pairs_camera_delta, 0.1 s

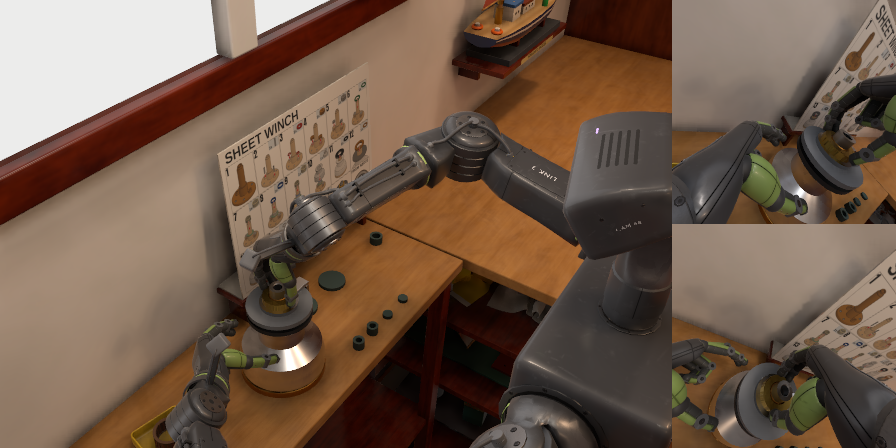R -98 109 1177, 2 79 62, -60 -49 64, 45, tips 11 14 124, 24 74 126, 6 73 125, -10 43 56, -22 42 51. L -141 198 1179, 62 -7 78, 73 40 -55, 88, tips 15 4 124, 24 -98 125, 6 -99 125, -10 -40 66, -22 -39 59. Base. Camera 979, 0 -79 -61

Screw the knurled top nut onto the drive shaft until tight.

R: position x=-1 y=-1 z=-2 rotation rx=+0.0 ry=+5.9 rz=+5.1 grip=-25 thumb thumb_x=+8 thumb_y=+30 thumb_z=-6 index index_x=-2 index_y=-15 index_z=-3 middle middle_x=+0 middle_y=-13 middle_z=-4 ring ring_x=+0 ring_y=+0 ring_z=+0 little little_x=+0 little_y=+0 little_z=+0 | L: position x=+0 y=+0 z=+0 grip=+1 thumb thumb_x=+0 thumb_y=+1 thumb_z=+0 index index_x=+0 index_y=-1 index_z=+0 middle middle_x=+0 middle_y=+0 middle_z=+0 ring ring_x=+0 ring_y=+0 ring_z=+0 little little_x=+1 little_y=+0 little_z=+0 | base forward=+0 left=+0 turn_left=+0.0
